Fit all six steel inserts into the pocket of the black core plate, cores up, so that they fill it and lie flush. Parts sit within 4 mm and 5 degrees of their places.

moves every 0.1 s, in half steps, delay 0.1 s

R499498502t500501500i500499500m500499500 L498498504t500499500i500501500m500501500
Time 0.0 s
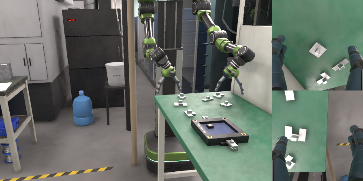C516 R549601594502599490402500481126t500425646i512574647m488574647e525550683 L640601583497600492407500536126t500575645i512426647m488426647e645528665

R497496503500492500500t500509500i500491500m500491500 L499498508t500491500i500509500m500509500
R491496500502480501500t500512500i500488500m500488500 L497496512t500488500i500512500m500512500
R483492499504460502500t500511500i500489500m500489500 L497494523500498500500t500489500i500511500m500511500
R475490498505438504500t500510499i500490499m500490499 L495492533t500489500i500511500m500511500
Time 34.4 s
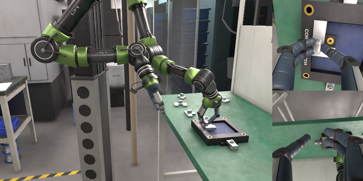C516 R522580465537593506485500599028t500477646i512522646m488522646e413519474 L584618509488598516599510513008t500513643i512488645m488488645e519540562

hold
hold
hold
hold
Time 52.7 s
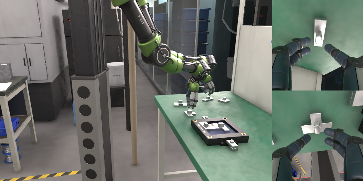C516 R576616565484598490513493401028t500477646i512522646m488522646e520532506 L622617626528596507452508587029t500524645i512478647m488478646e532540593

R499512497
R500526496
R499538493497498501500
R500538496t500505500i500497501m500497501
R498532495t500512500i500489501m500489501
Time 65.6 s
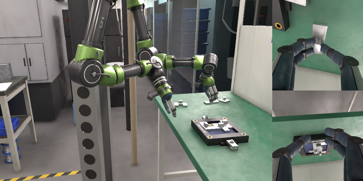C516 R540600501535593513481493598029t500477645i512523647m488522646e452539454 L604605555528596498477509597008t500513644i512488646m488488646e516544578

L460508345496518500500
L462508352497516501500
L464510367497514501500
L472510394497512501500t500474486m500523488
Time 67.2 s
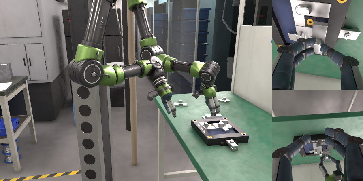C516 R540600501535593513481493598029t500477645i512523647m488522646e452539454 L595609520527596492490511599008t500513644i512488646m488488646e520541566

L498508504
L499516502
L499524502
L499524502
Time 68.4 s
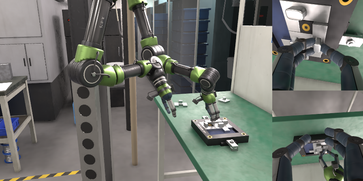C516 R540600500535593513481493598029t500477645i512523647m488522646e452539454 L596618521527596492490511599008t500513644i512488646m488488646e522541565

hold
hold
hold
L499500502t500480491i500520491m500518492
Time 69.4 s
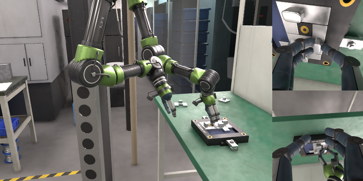C516 R540600501535593513481493598029t500477645i512523647m488522646e452539454 L596619521527596492490511599015t500516644i512485646m488484646e522540565

Lt500509501i500491500
Lt500509501i500494500
Lt500508501i500498500
Li500501500
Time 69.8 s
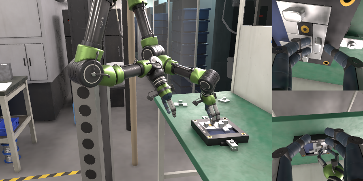C516 R540600501535593513481493598029t500477645i512523647m488522646e452539454 L596619521527596492490511599029t500524645i512477646m488479646e522540565

Lt500505501
hold
Lt500504502m500500501
L498500504
L498484504t500503502
L498466506
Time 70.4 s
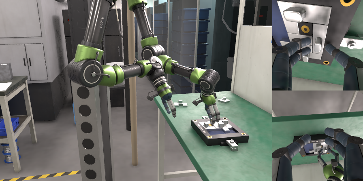C516 R540600500535593513481493598029t500477645i512523647m488522646e452539454 L596618521527596492490511599031t500526646i512478646m488478647e522540565

L497446516500496500500t500500501
L499434532500492500500t500498499i500498500m500498499
L498428565499484497500t500497499m500498500
R498498504500502500500 L499426598501478494500
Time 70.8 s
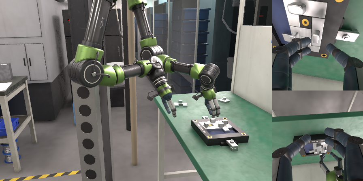C516 R540600501535593513481493598029t500477645i512523647m488522646e452539454 L596609525527596493486511598031t500526646i512477646m488477646e519542568

R501496513500510500500 L497422623498474488500m500499500
R503492528500522500500 L495422637496472483500
R511484550503540499500 L492426645494474478500
R516476573508556497500 L486432649496476474500
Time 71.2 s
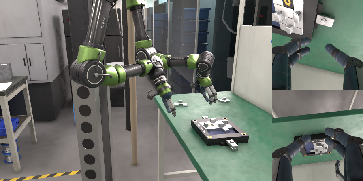C516 R540599504536593510490493599029t500477645i512523647m488522646e456541456 L596597545535593495473515595031t500525646i512476646m488477647e509545579

R521468588523560486500 L478438652498478475500
R520468594540560478500 L473442652501478477500
R519468591552560475500 L469444652504478480500
R519470587561564476500 L463446650506478485500
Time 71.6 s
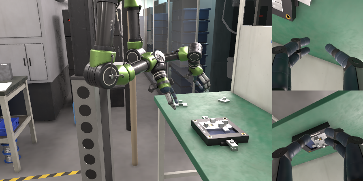C516 R544594518548587512522475594029t500477645i512523647m488522646e466544462 L593587570547588499464520591031t500525646i512476646m488476647e495546589

R519472582564570482500 L458448647508476491500
R520474580567574492500 L451452647511474496500
R521476581565578502500 L444456644510472502500
R523478582563580510500 L440460644509472508500
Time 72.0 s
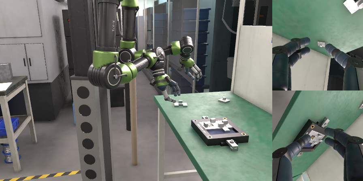C516 R548589532561577519551443564029t500477645i512523647m488522646e469545466 L586579594550586510453518586031t500525646i512476646m488476647e484545590

R523478587559580519500 L435462644508470512500
R524478589557580529500 L433462643504466515500
R526476596550580539500 L424462639502464516500
R530476602546580549500 L418464634499462517500
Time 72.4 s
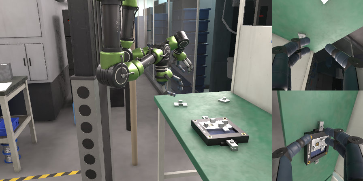C516 R552586546559579516578439515029t500477645i512523647m488522646e477546476 L576573617541589520438512577031t500525646i512476646m488476647e481545585

R532476608540578554500 L409466628498460514500
R535478611535576559500 L405468624499460513500
R535478611528576560500 L404470615500464509500
R534480608522580560500 L409472604502470505500
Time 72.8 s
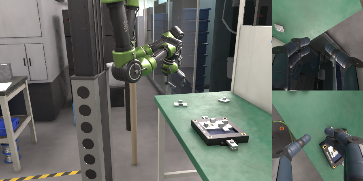C516 R558583564539591512589467467029t500477645i512523647m488522646e492544491 L561568638530592526422508562031t500525646i512476646m488476647e484545581

R531484605511582559500 L425476583504476502500
R530486602501584557500 L443482560504484502500
R530488602491586555500 L465490535502490501500
R530490602485588550500
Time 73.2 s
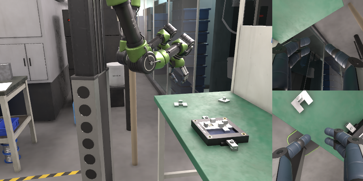C516 R563581581511599503570494429029t500477645i512523647m488522646e508537506 L551565650526592530416507554031t500525646i512476646m488476647e486545578

R530494602481590544500
R528496602480592535500 L496498498
R525496598483590525500
R523496593485586515500
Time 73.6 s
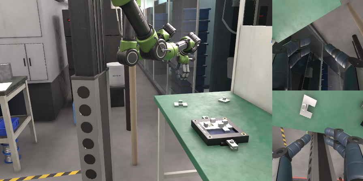C516 R568581597487599493527496404029t500477645i512523647m488522646e520525522 L551565651526592530415507553031t500525646i512476646m488476647e486545578

R518498573491572507500
R514498554496554500500
R507500529
R503498514501514498500
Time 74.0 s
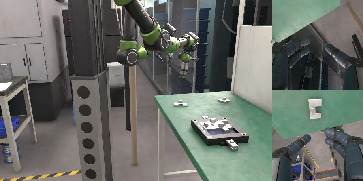C516 R571580608481598494494492401029t500477645i512523647m488522646e523518529 L550565651526592530415507553031t500525646i512476646m488476647e486545578

R499500502
hold
hold
hold
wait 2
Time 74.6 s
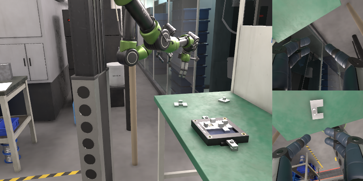C516 R571581608481598494492492401029t500477645i512523647m488522646e523518529 L551565651526592530415507553031t500525646i512476646m488476647e486545578

L497498497
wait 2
R496502498 L497502497
R496512498e499512502 L497510497e500512500
R496526498e499528502 L497526497e500528500
R496542498e499544502 L496542498e500544500
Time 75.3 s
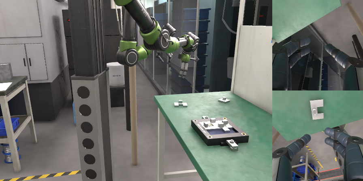C516 R571582608481598494492492401029t500477645i512523647m488522646e523519529 L550566650526592530415507553031t500525646i512476646m488476647e485546578

R498556499e501550503 L498556499e498552499
R498564499e501552503 L498564499e496554498
R499562497e501554503 L498562499e498556499
R497560497e500556500 L496560498e498556499
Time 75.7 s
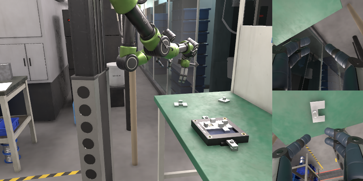C516 R571592609481598494492492401029t500477645i512523647m488522646e523528529 L551576650526592530415506553031t500525646i512476646m488476647e485555578

R497556497e500556500 L496556498e500556500
R496552498e499554502 L497552497e500556500
R498550499e499554502 L497550497e502556501
R498552499e501554503 L497552497e502556501
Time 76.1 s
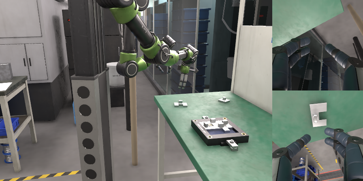C516 R571601608481598494492492401029t500477645i512523647m488522646e523537529 L550585650526592530415507553031t500525646i512476646m488476647e485564577

R498554499e499556502 L498554499e502556501
R499556497e500556500 L498556499e500556500
R498554499e500556500 L498556499e502556501
R497550497e500556500 L496552498e502558501
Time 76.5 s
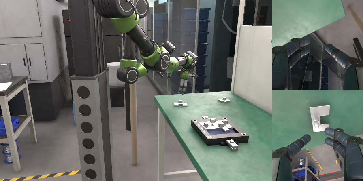C516 R571610608481598494492493401029t500477645i512523647m488522646e523546529 L550594650526592530415507553031t500525646i512476646m488476647e485573577

R496540498e500558500 L496542498e505558504
R496526498e500542500 L498526499e505542504
hold
hold
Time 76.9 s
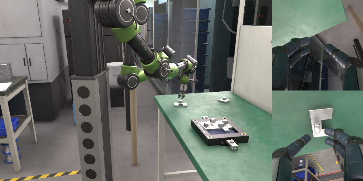C516 R571616608481598494492492401029t500477645i512523647m488522646e523553529 L550600650526592530415507553031t500525646i512476646m488476647e486580578

hold
R499502497
R500514496
R501528494499500497500
R499538493
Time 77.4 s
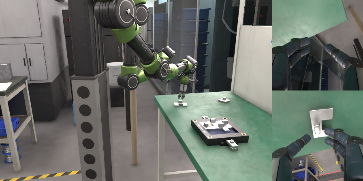C516 R571617608481598494492492401029t500477645i512523647m488522646e523553529 L550600650526592530415507553031t500525646i512476646m488476647e486580578

R499538493t500504500i500495499m500497500 L497498497
R497532497t500512500i500488499m500489500
R499522497t500511500i500488500
R498512499t500503499i500497500m500498500
